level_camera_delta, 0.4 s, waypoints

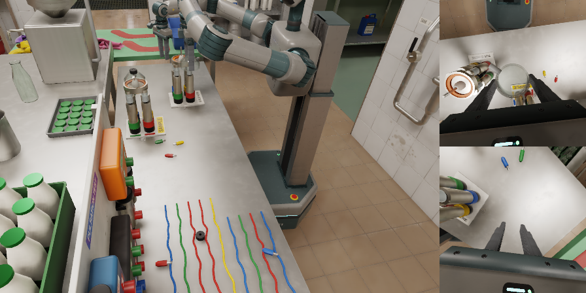R -302 710 1687, 0 100 0, -69 0 73, 41. L -120 582 1309, 1 100 -1, 25 -1 -97, 91. Base. Camera 888, 2 64 77, 100 -4 0

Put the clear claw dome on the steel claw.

R500500500 L464459611501436501495 B500500500
